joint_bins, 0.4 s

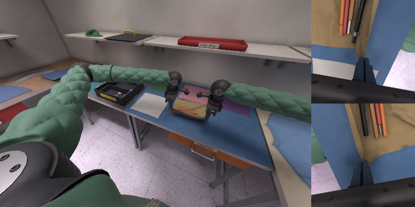R joints 87 40 -93 118 86 -87 -10, 656 -77 834, 0 0 -100, 100 -3 0, 2. L joints 86 48 -92 120 85 -87 -20, 658 155 834, 0 0 -100, -100 3 0, 1. Torso joints 550. Base. Camera 140 35 1317, 69 31 -66, 41 -91 0

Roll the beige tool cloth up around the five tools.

127 122 133 104 153 119 109 0 130 119 130 103 154 117 112 0 127 128 128 128
